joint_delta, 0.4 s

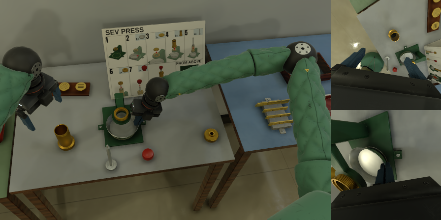R joints 100 38 -106 113 -87 57 -88, 724 -17 41, 11 34 -93, -29 -89 -36, 2. L joints 113 52 -94 103 107 -101 83, 744 282 298, 0 0 -100, 51 -86 0, 110. Torso joints 461. Camera 139 275 1085, 46 -33 -82, -51 -86 6

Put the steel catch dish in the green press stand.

R496499499497497497498498
